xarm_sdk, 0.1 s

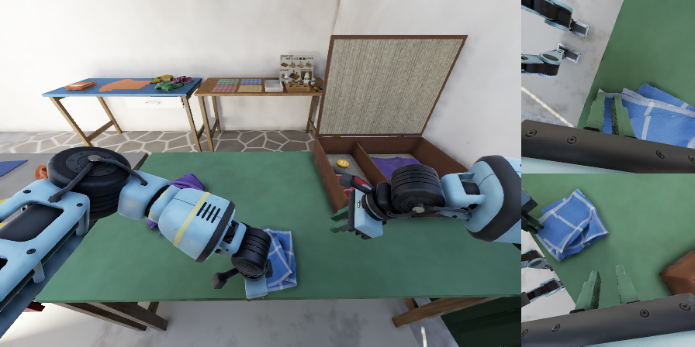R 435 -206 962, 25 35 -90, 93 -36 12, 25. L 331 16 814, 0 -1 -100, 99 17 0, 12. Base. Head 0 41. Camera 167 0 1378, 75 0 -66, 0 -100 0
right.set_servo_cartesian([434.6, -205.8, 961.8, 172.5, -24.2, 71.9])
right.set_gripper_position(193)
left.set_servo_cartesian([331.4, 15.5, 813.7, -179.8, 0.5, 99.7])
left.set_gripper_position(92)
base.move(0.0, 0.0, 0.0)
head.move(-0.1, 41.4)

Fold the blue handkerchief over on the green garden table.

right.set_servo_cartesian([435.1, -205.8, 962.0, 172.5, -24.2, 71.9])
left.set_servo_cartesian([335.2, 17.0, 809.7, -179.3, 0.4, 99.7])
left.set_gripper_position(67)
base.move(0.2, -0.1, 0.0)
head.move(-0.1, 41.5)
